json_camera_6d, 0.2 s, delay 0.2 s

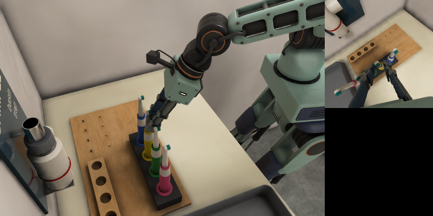R -25 31 694, -45 63 63, -2 -71 70, 30. Base. Camera 721, 0 -70 -71
{"arm": {"position": [-0.025, 0.031, 0.694], "rotation": [-0.893, -0.303, -0.333, -0.019, -0.714, 0.700], "gripper": 0.030}, "base": [0.000, 0.000, 0.000]}

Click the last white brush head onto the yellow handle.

{"arm": {"position": [0.002, 0.013, 0.687], "rotation": [-0.894, -0.253, -0.370, -0.087, -0.712, 0.697], "gripper": 0.030}, "base": [0.000, 0.000, 0.000]}
